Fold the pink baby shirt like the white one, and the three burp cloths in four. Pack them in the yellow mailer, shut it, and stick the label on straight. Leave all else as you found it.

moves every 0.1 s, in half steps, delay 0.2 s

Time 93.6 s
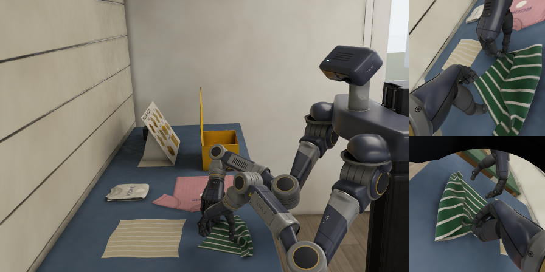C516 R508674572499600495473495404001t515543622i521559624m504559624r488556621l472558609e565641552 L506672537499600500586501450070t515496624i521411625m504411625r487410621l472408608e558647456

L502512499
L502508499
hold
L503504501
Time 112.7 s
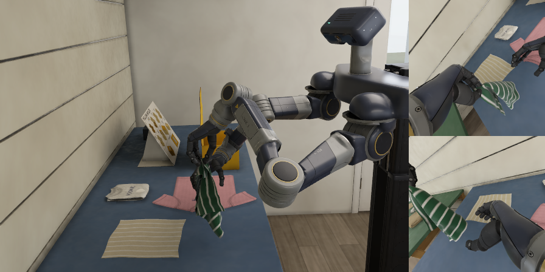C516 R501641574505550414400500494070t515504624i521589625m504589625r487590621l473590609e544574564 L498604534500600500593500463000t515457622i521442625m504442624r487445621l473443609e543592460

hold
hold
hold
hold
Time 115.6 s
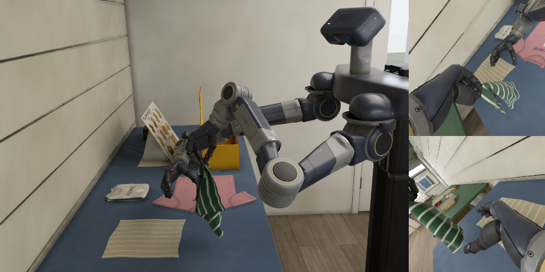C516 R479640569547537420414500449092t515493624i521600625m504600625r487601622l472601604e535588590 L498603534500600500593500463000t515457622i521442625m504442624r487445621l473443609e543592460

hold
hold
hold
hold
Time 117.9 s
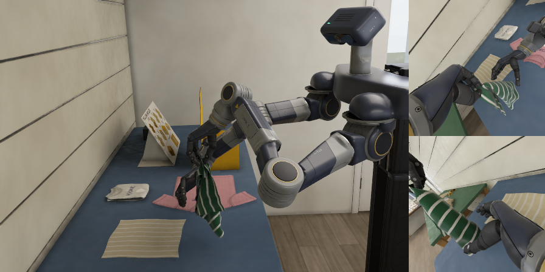C516 R493642551533538414407500464092t515493624i521600625m504600625r487601622l472601604e543580565 L498603534500600500593500463000t515457622i521442625m504442624r487445621l473443609e543592460

hold
Rt500503500i500497500m500497500r500497500l500498501
Rt500506501i500498500m500498500
Rt500504500i500497500m500497500r500497500
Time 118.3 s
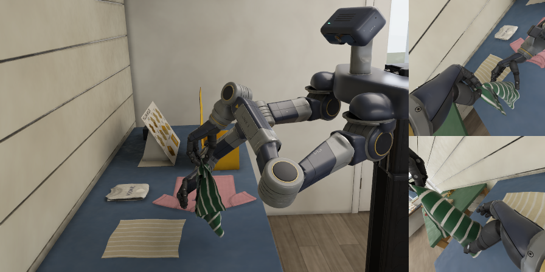C516 R493642550533538413407500464092t515493624i521600625m504600625r487600622l472600604e544579564 L498603534500600500593500463000t515457622i521442625m504442624r487445621l473443609e543592460

Rt500503500i500499500r500497500l500497501
Rt500507501i500496501m500497501l500497501
Rt500502500i500499500m500499500l500498501
Rt500506501i500497500m500498500r500496500l500497501
Rt500500499m500496499
Rt500498500i500502500m500499500l500498501
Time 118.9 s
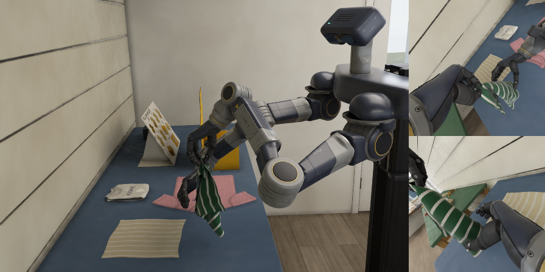C516 R493642550533538413407500464078t515502625i521595626m504596625r487595621l472596606e544579564 L498603534500600500593500463000t515457622i521442625m504442624r487445621l473443609e543592460

Rt500503500i500499500m500499500
Rt500502500i500498500m500496501r500497500l500497501
Rm500495500
Ri500497500l500498501
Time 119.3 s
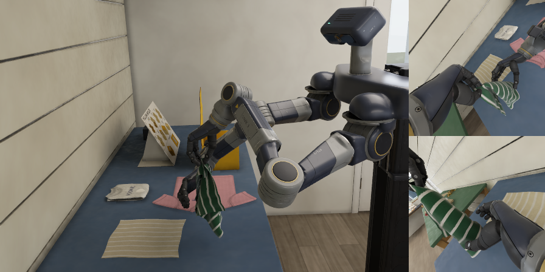C516 R493642550533538413407500464075t515503625i521594626m504594625r488592621l472594608e544579564 L498603534500600500593500463000t515457622i521442625m504442624r487445621l473443609e543592460

Ri500497500
Rt500502500i500500499
Rt500507500i500498500m500498500
Rt500503500i500496500m500497500r500497500l500497501
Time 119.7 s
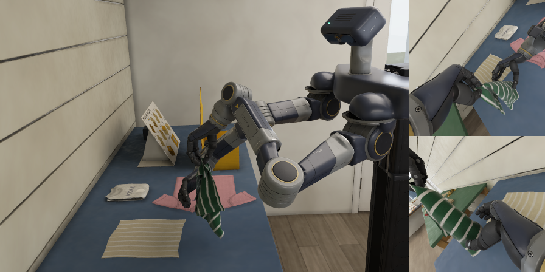C516 R493642550533538413407500464070t515505625i521590626m504589625r488589621l472591609e544579564 L498603534500600500593500463000t515457622i521442625m504442624r487445621l473443609e543592460

Rt500502500i500497500m500498500r500494500l500494501
Rt500499500i500498500m500498500r500498500l500498500
Rt500503500r500496500l500497500
Rt500508500i500497500m500498500r500497500
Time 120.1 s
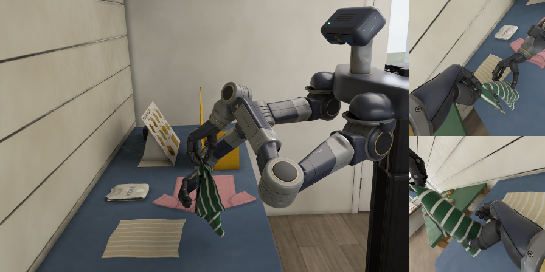C516 R493642550533538413407500464063t515509625i521587625m504587625r488585621l472586610e544579564 L498603534500600500593500463000t515457622i521442625m504442624r487445621l473443609e543592460

Rt500499500i500499500m500499500r500498500l500499500
Rt500503500i500496500m500497500r500496500l500496500
Rt500497500i500498500m500498500r500501500l500501500
Rt500502500i500496500m500496500r500498500l500498500
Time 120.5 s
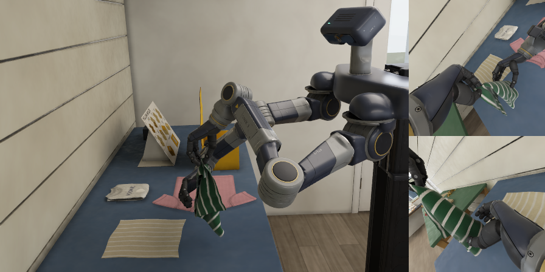C516 R493642550533538413407500464058t515512625i521585625m504585625r488583621l472585610e544579564 L498603534500600500593500463000t515457622i521442625m504442624r487445621l473443609e543592460

Rt500502500i500499500m500499500r500497500l500497500
Rt500507499i500497500m500498500r500496500
Rt500501500i500499500r500496500l500497500
Rt500505500i500495500m500497500r500496500l500496500
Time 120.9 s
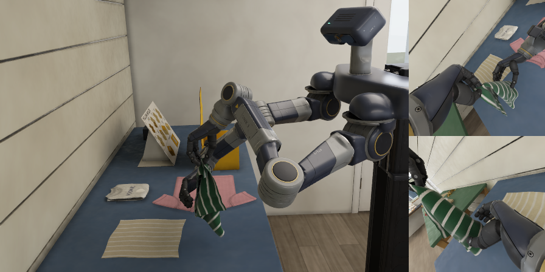C516 R493642550533538413407500464054t515513625i521582625m504582625r488581622l472582610e544579564 L498603534500600500593500463000t515457622i521442625m504442624r487445621l473443609e543592460

Rt500499500i500499500m500499500r500498500l500498500
Rt500505500i500498500m500499500r500498500l500498500
Rt500499500i500499500m500497500r500502500l500502500
Rt500504500i500497500m500499500r500498500l500498500
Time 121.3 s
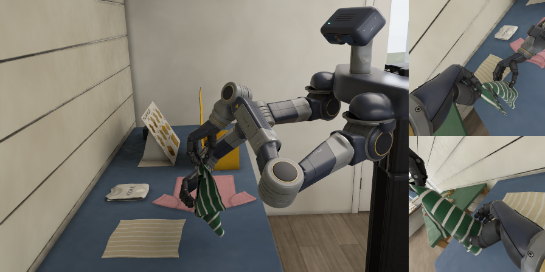C516 R493642550533538413407500464047t515517625i521579625m504580625r488576622l472578610e544579564 L498603534500600500593500463000t515457622i521442625m504442624r487445621l473443609e543592460

Rt500509498i500494499m500497499r500497500l500497500
Rt501512498i500493499m500497499r500496500
Rt501512498i500493499m500496499r500496500l500497500
Ri500495500m500496500r500497500l500497500
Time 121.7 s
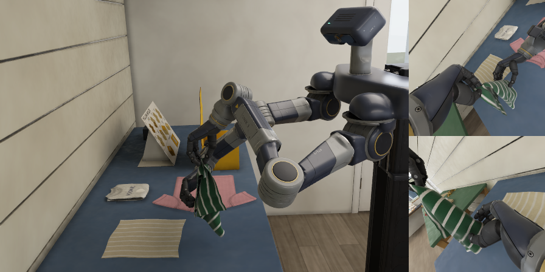C516 R493642550533538413407500464034t515525623i521573625m504577625r488573622l472575610e544579564 L498603534500600500593500463000t515457622i521442625m504442624r487445621l473443609e543592460

Rt500506499i500496500m500496500r500496500l501496500
Rt500504499i500496500m500496500r500496500l501496500
Rt500504499i500496499m500496500r500496500l500496500
Rt500504500i500496500m500496500r500497500l500496500
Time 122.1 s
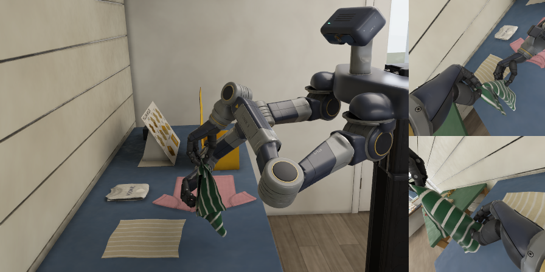C516 R493642550533538413407500464020t516534622i521567625m504572624r488569622l473571610e544579564 L498603534500600500593500463000t515457622i521442625m504442624r487445621l473443609e543592460

Rt500503500i500497500r500497500
Rt500503500i500497500m500497500r500497500l500497500
Rt500503499i500497499m500497500r500497500l500497500
Rt500503499i500497499m500497500r500497500l500497500
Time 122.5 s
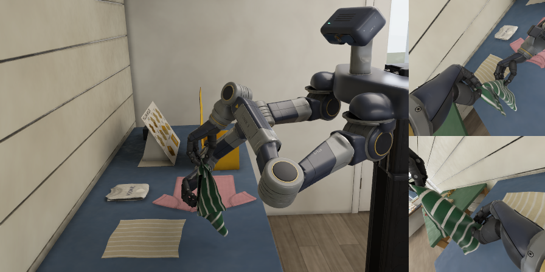C516 R493642550533538413407500464013t516538622i521563624m504568624r488565622l472567610e544579564 L498603534500600500593500463000t515457622i521442625m504442624r487445621l473443609e543592460

Rt500503500m500497500l500497500
Rt500502500i500498500r500498500
Rt500502500
Rt500502499i500498500m500498499r500498500l500498500
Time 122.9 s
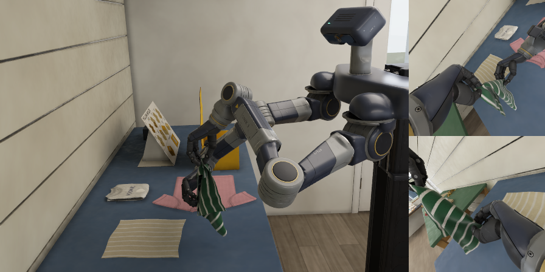C516 R493642550533538413407500464006t516541621i521560623m504564624r488562622l472564610e544579564 L498603534500600500593500463000t515457622i521442625m504442624r487445621l473443609e543592460

Ri500498500m500498500r500498500
Rt500502500
hold
Ri500498500m500499500r500499500l500499500
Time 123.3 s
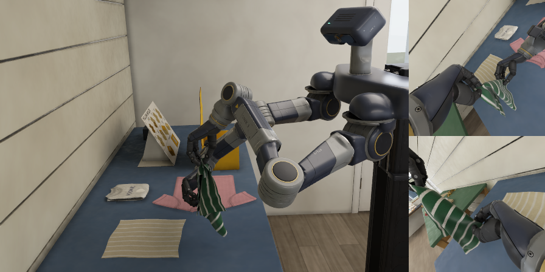C516 R493642550533538413407500464002t517543621i521558624m504562624r488560622l472562610e544579564 L498603534500600500593500463000t515457622i521442625m504442624r487445621l473443609e543592460

Rt500502500m500498500r500498500l500498500
Rt500503499i500497499
Ri500497499m500498500r500498500l500498500
Rt500504499i500496499
hold
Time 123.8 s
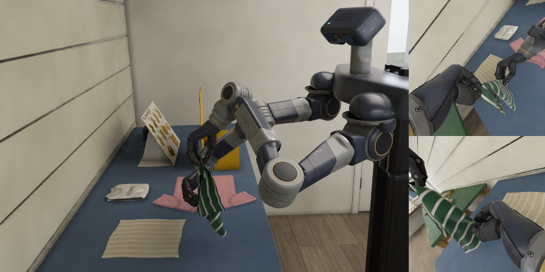C516 R493642550533538413407500464001t517543621i521558624m504561625r488558622l472560610e544579564 L498603534500600500593500463000t515457622i521442625m504442624r487445621l473443609e543592460

Rm500498499r500499500
Rl500499500
Rt500504499i500495499r500498500
Rr500499500
Rm500498500
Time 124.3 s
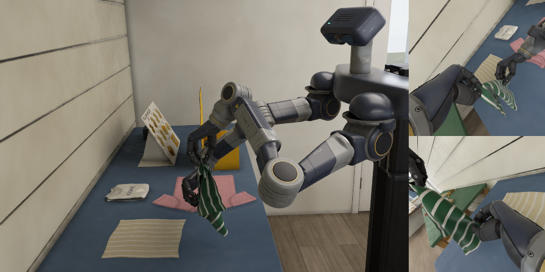C516 R493642550533538413407500464001t517543622i521558625m504560624r488556622l472558610e544579564 L498603534500600500593500463000t515457622i521442625m504442624r487445621l473443609e543592460

Rt500505498r500499500l501499500
Rt500506498
Ri500495498m500497499l500498500
hold
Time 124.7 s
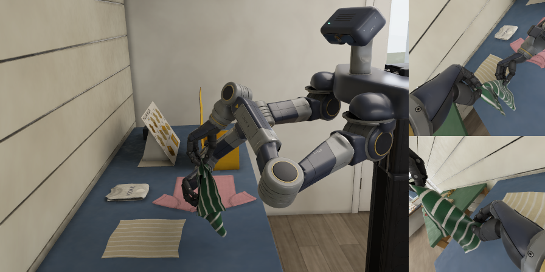C516 R493642550533538413407500464000t516543622i521557625m504559625r488555622l473557610e544579564 L498603534500600500593500463000t515457622i521442625m504442624r487445621l473443609e543592460

hold
Ri499494498
hold
Rr500499500
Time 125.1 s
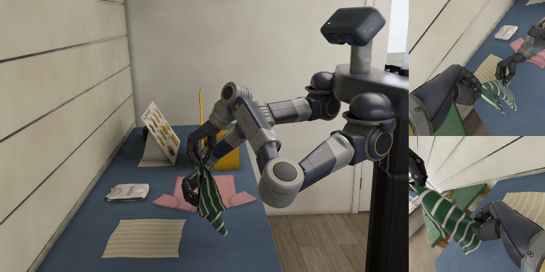C516 R493642550533538413407500464000t517543622i521558625m504558625r488555622l472556610e544579564 L498603534500600500593500463000t515457622i521442625m504442624r487445621l473443609e543592460

hold
hold
hold
hold
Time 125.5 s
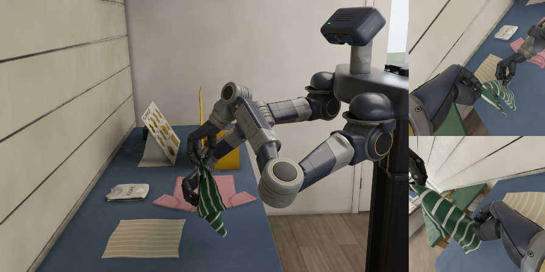C516 R493642550533538413407500464000t516543622i521558625m504558625r488554622l472556610e544579564 L498603534500600500593500463000t515457622i521442625m504442624r487445621l473443609e543592460

hold
hold
hold
hold
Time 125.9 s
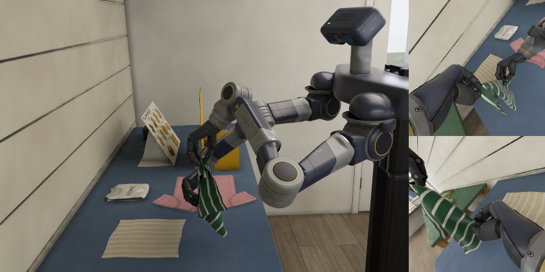C516 R493642550533538413407500464000t516543622i521558625m504558625r488554622l472556610e544579564 L498603534500600500593500463000t515457622i521442625m504442624r487445621l473443609e543592460

hold
hold
hold
hold
Rt500506498
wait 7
R504490511510502503500 L503502497
R507484521520502508500 L504504494
R508482525522500509500 L506506492
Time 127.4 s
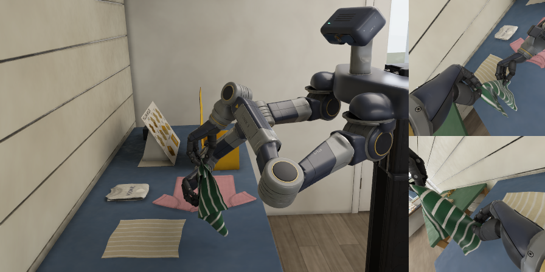C516 R493642551532540414406500465000t516543622i521558625m504558624r488554622l472556610e545578563 L498604534500600500593500463000t515457622i521442625m504442624r487445621l473443609e543592460

R510482524522498509500 L506506492500502500500
R508480525524500509500e512478485 L504508494
R508480523524500509500 L505510496
R510482522522500509500 L505512496
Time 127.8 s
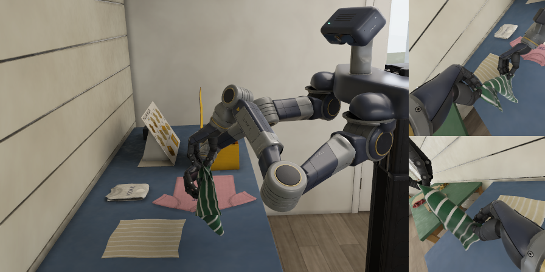C516 R495639557529557423406500465000t516543622i521558625m504558624r488554622l472556610e548574559 L498605532500600500593500462000t515457622i521442625m504442624r487445621l473443609e544594458

R510482522522498509500 L505512496
R509480520522500509500 L505514496
R510482518524500509500 L504516499500502500500
R510484518524500509500 L504518499
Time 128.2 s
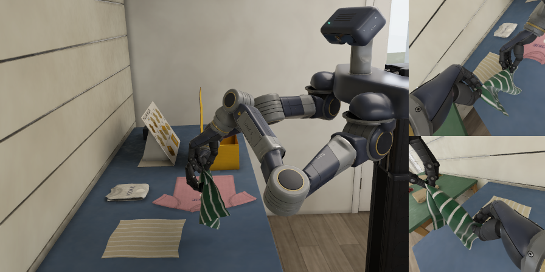C516 R496635562524571434406500465000t516543622i521558625m504558624r488554622l472556610e552570554 L499609531500600500593500462000t515457622i521442625m504442624r487445621l473443609e546596457

R510482518522500509500e519488483 L504518499
R510482516522498509500 L504520501
R510484516524498509500 L505522502
R509486514524500509500 L506524504
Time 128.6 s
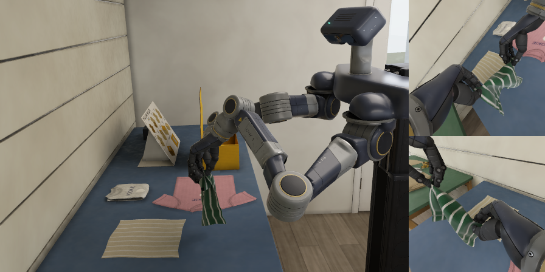C516 R498632566519583448406500465000t516543622i521558625m504558624r488554622l472556610e557568549 L499613530500600500592500462000t515457622i521442625m504442624r487445621l473443609e547600456

R510486511522500509500 L504524505500502500500
R510486511522500509500 L504524505
R510488511524500509500 L504524505
R510488509523500507500e529504479 L504526507
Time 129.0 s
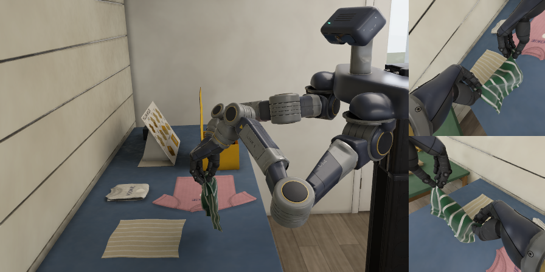C516 R499630569513592464406500465000t516543622i521558625m504558624r488554622l472556610e564568543 L500619531500600500592500461000t515456622i521442625m504442624r487445621l473443609e549604456

R510488509522500507500e531502479 L504528507
R511488507522500509500e533506478 L503528509e506512498
R511490507522500509500 L503524509
R506492504513500506500 L504514507
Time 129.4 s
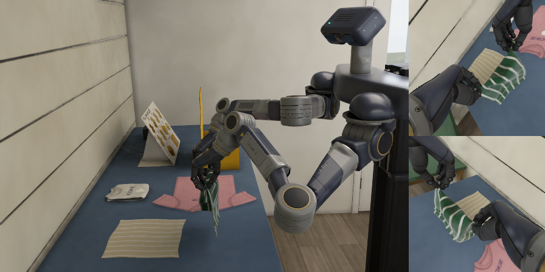C516 R501627571507598481406500465000t516543622i521558625m504558624r488554622l472556610e572569538 L500625532500600500592500461000t515456622i521442625m504442624r487445621l473443609e550607456

R503498503
L501500504500502500500
hold
hold
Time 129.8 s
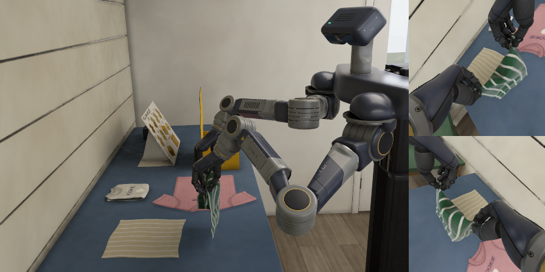C516 R501627572505599487406500465000t516543622i521558625m504558624r488554622l472556610e574571537 L500627533500600500592500460000t515456622i521442625m504442624r487445621l473443609e551608456

hold
hold
L503498501
R503500503 L503498501
hold
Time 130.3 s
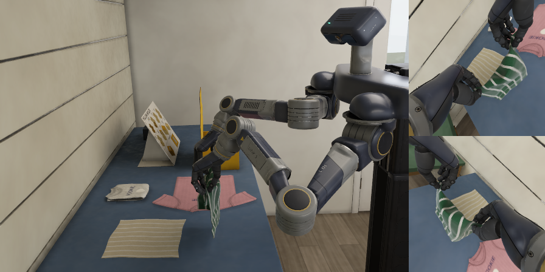C516 R501627572505599486406500465000t516543622i521558625m504558624r488554622l472556610e574571537 L500627533500600500592500460000t515456622i521442625m504442624r487445621l473443609e551608456

L503498501
hold
hold
hold
Le501516510
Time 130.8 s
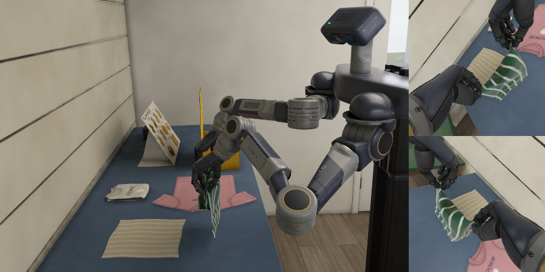C516 R501627572505599486406500465000t516543622i521558625m504558624r488554622l472556610e574571537 L500627533500600500592500460000t515456622i521442625m504442624r487445621l473443609e551608456

Le503544528
L503498503e507564544
Le507564552
Le509558556
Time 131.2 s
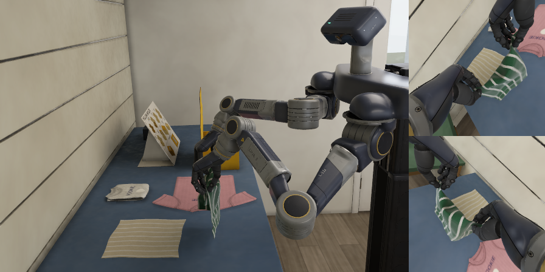C516 R501627572505599486406500465000t516543622i521558625m504558624r488554622l472556610e574571537 L500627533500600500592500460000t515456622i521442625m504442624r487445621l473443609e552616461

Le511554557
Le511548557
Le511542557
Le512536559
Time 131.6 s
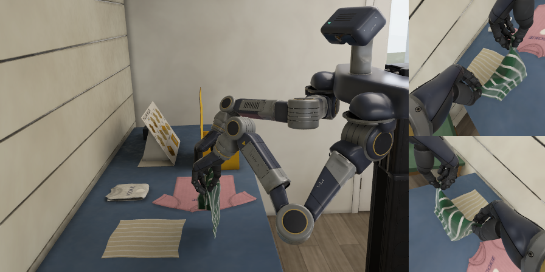C516 R501627572505599486406500465000t516543622i521558625m504558624r488554622l472556610e574571537 L500627533500600500592500460000t515456622i521442625m504442624r487445621l473443609e554628474

R503498503 Le511530557
R524502509502504499500 L523502507500502500500
R551504514503508501500e532514483 L551504514500506500500
R567504515503510501500e541534477 L567504515498508501500
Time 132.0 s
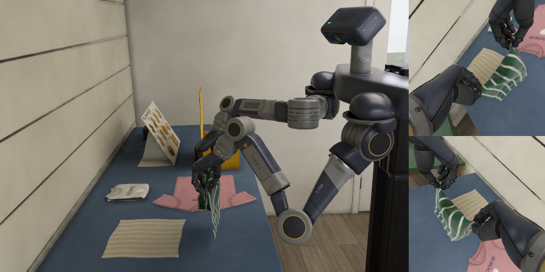C516 R503627573505599487406500466000t516543622i521558625m504558624r488554622l472556610e575571536 L502627534500600500591500460000t515456622i521442625m504442624r487445621l473443609e557635484

R569504516503510501500e542534479 L569504516498510501500
R567506517502510499500e540534482 L565506518500510500500
R563508518502512499500e540526486 L563508518500510500500
R563508518502512499500e543516485 L563506518500510500500
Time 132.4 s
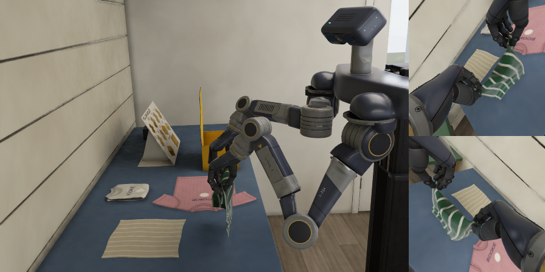C516 R517628576503599489404500473000t516543622i521558625m504558624r488554622l472556610e585578531 L516628537500600500589500453000t515456622i521442625m504442624r487445621l473443609e562639485

R565506518502510499500e544510487 L565506518499510498500
R567506517504510501500e550506491 L567504517499508498500
R565508516504510501500 L565506516500508500500
R542520507502508499500 L542518507500506500500
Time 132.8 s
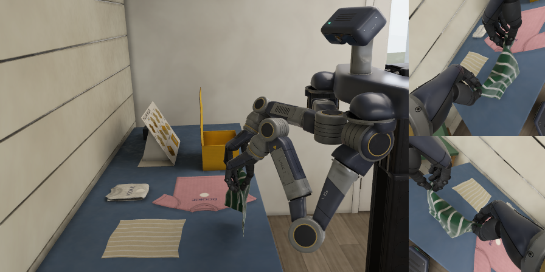C516 R531630580501600491402500482000t516543622i521558625m504558624r488554622l472556610e596580529 L530630540500600500585500447000t515456622i521442625m504442624r487445621l473443609e567643487

R516534492 L515534495
R499542485 L499542485
R496542482 L496542482
R493534475e527510499 L493534475
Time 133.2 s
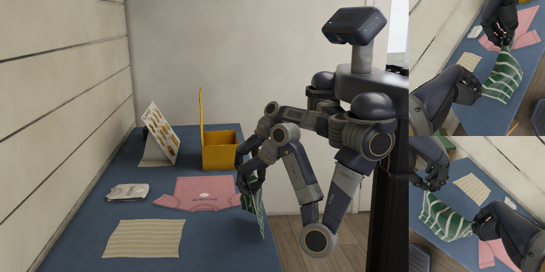C516 R536637579501600491401500485000t516543622i521558625m504558624r488554622l472556610e603585528 L535636540500600500584500445000t515456622i521442625m504442624r487445621l473443609e578648486

R490524463e530500502 L490526463500500500500
R482520460e527498499 L482522460
R474522462e511494501 L472520463
R466522469e492492501 L466520469t501495499
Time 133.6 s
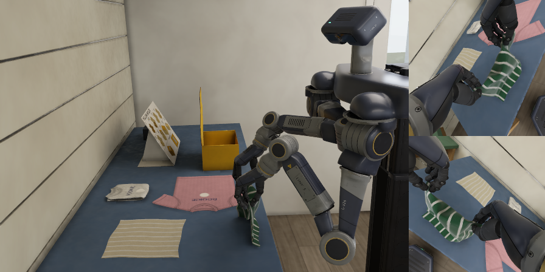C516 R533643572501600491401500485000t516543622i521558625m504558624r488554622l472556610e609586528 L532643532500600500584500445000t515456622i521442625m504442624r487445621l473443609e589652486

R462520475e485496499 L462520475
R461518480 L461520480
R458516483 L458518483t501495498i500506498m500501500r500501500l500501500
R458518489499498504500 L458518489501498504500m500502500
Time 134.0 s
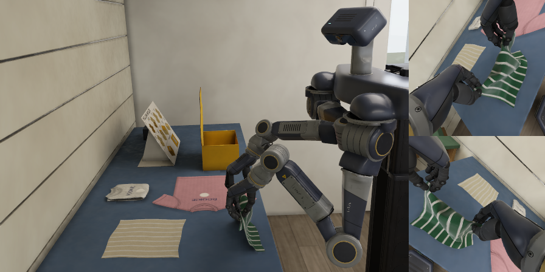C516 R525648566502600491401500485000t516543622i521558625m504558624r488554622l472556610e607585528 L524648526501600500584500445000t515456622i521442625m504442624r487445621l473443609e590652485

R461520497499494509500 L460520495503494508500
R462520500499494509500 L461520498503492509500
R462520500499494509500 L461520498505492509500
R461520498499494511500e475528508 L461520498505492509500
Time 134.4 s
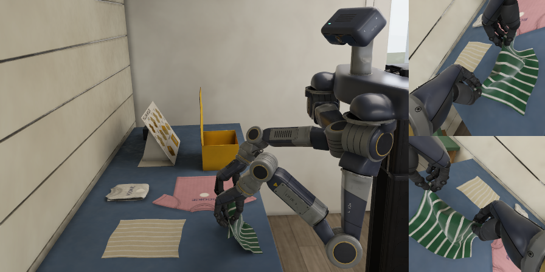C516 R516652564498600491402497482000t516543622i521558625m504558624r488554622l472556610e602589529 L515652524497600501585503447000t516456622i521442625m504443624r487446621l473444609e590652485

R461522498499494511500e477526508 L461520497503492509500
R461522498499494511500 L463520496503492509500
R461520498499494511500 L463520498505492509500
R461518498499496511500 L461520498505492509500
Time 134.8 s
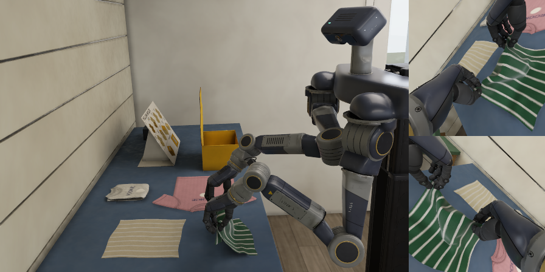C516 R506657563491599491403489477000t516543622i521558625m504558624r488554622l472556610e595598531 L505657523490599505588511453000t516456622i521442625m504443624r487446621l473444609e592652486

R461520498499496511500 L461520498503492509500
R461520498499494509500 L461520498503492509500
R462520500499494509500e472524516 L461520498505492509500
R475514500498496507500 L475512500
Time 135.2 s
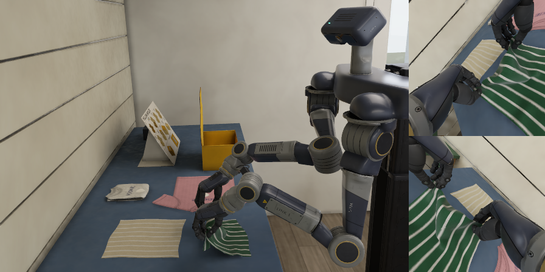C516 R497662562485598490405483474000t516543622i521558625m504558624r488554622l472556610e590604534 L496662523484598507590518459000t516456622i521442625m504443625r487446621l473444609e591653486

L492504501501498504500
hold
R504498501501500502500
R503498501
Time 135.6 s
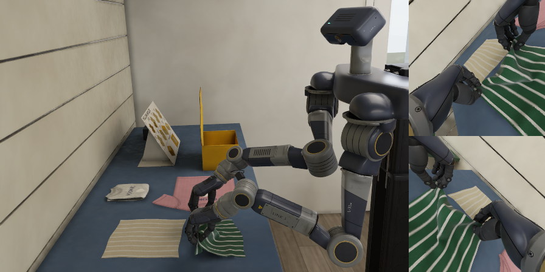C516 R493664562482598489406480472000t516543622i521558625m504558624r488554622l472556610e588606535 L492664523481598508590521461000t516456622i521442625m504443625r487446621l473444609e591653486

hold
hold
R501498502
R499498503 L501498502
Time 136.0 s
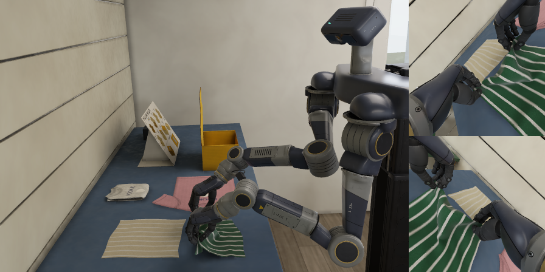C516 R493664562482598489406479472000t516543622i521558625m504558624r488554622l472556610e588607535 L492664523481598508590521462000t516456622i521442625m504443625r487446621l473444609e591653486

hold
hold
hold
R509508501500502500500 L509508501
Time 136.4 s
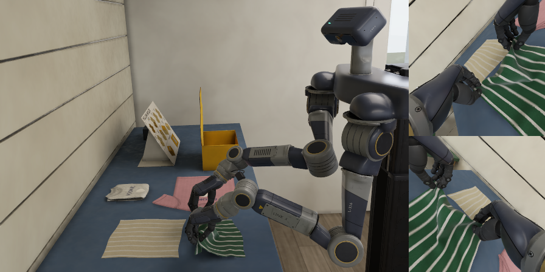C516 R493664562482598489406479472000t516543622i521558625m504558624r488554622l472556610e588606536 L492664523481598508590521462000t516456622i521442625m504443625r487446621l473444609e591652486

R517520500 L515520501500498500500
R519524500503504501500 L518524502500496500500
R517522500 L518524502
R517524500500504500500 L517524500500498500500
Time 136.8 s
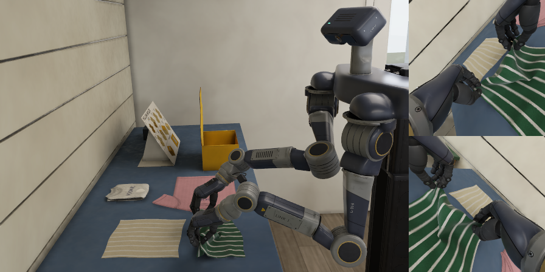C516 R495667562481598490406479473000t516543622i521558625m504558624r488554622l472556610e591609536 L494667523481598508590521463000t516456622i521442625m504443625r487446621l473444609e595654488

R515524501502504499500 L517524500
R511520501504502494500e501494497 L513518502496498495500
R509514501505500490500e488484496 L509514501494498489500
R506512500507500489500e485480494 L505514502495500487500
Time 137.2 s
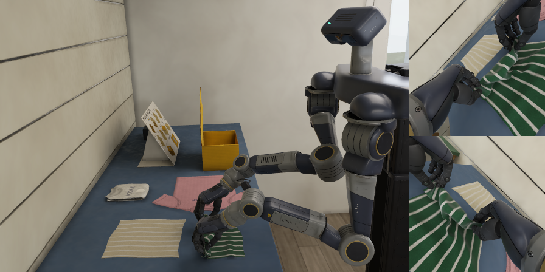C516 R498672562482598492405480475000t516543622i521558625m504558624r488554622l472556610e594611536 L497672522481598508591520464000t516456622i521442625m504443625r487446621l473444609e600654490

R506514500506500487500 L505514502495500487500
R506512500506500487500 L507512502494500487500
R506512500504500488500 L507512502496500489500
R504508501504500492500t500503499i500495499r500501500l500501500 L505508502497500492500t500498500i500505499m500501500r500499500l500499500
